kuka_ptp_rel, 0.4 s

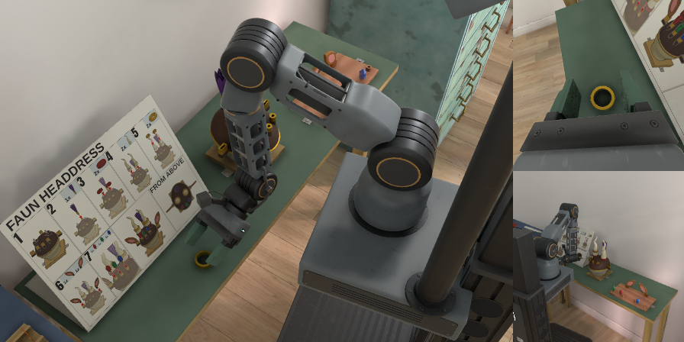R joints -4 57 130 119 63 -7, 400 170 50, 33 80 -50, 93 -37 0, 60. Torso joints 517. Base. Camera 32 754 1152, 24 -58 -78, -92 -38 0

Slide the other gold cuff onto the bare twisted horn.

PTP_REL {A1 0.02, A2 4.62, A3 -3.00, A4 0.58, A5 0.75, A6 -1.53}
GRIP(51.9)
